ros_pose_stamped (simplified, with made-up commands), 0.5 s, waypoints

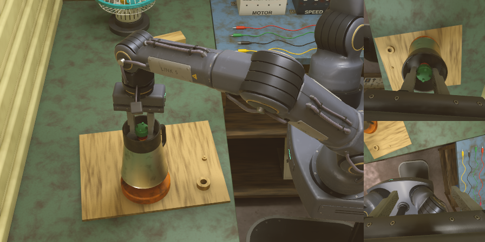R 256 -181 454, 0 0 -100, 0 -100 0, 110. L 544 149 221, 0 0 -100, 100 3 0, 31. Base. Camera 365 1012 1108, 7 -71 -70, -99 -10 0
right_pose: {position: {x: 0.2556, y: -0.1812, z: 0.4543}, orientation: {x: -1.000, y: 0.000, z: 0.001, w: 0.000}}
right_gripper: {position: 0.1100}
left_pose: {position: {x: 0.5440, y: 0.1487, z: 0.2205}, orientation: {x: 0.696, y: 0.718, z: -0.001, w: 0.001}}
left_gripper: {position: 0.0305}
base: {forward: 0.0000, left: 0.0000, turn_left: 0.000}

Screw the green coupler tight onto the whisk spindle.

right_pose: {position: {x: 0.2555, y: -0.1812, z: 0.4544}, orientation: {x: -1.000, y: 0.000, z: 0.001, w: 0.000}}
left_pose: {position: {x: 0.5429, y: 0.1494, z: 0.2186}, orientation: {x: 0.971, y: 0.239, z: -0.001, w: 0.001}}
left_gripper: {position: 0.0254}
base: {forward: -0.0002, left: -0.0001, turn_left: 0.000}
